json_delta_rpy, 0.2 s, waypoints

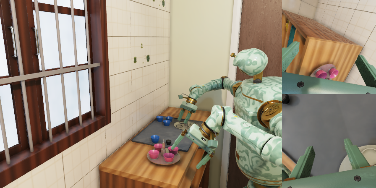R 428 -307 89, 41 28 -87, 55 -84 -1, 58. L 441 313 164, 56 -8 -82, 82 -12 57, 110. Base. Camera 505 1149 609, 13 -96 -23, -99 -13 -1

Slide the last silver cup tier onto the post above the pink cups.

{"right": {"position": {"x": -25.5, "y": -46.7, "z": 1.0}, "rotation": {"roll": -0.5, "pitch": 0.1, "yaw": -1.7}}, "left": {"position": {"x": -0.1, "y": 0.0, "z": 0.1}, "rotation": {"roll": 0.1, "pitch": 0.0, "yaw": 0.0}}, "base": {"forward": 0.1, "left": 0.1, "turn_left": 0.0}}
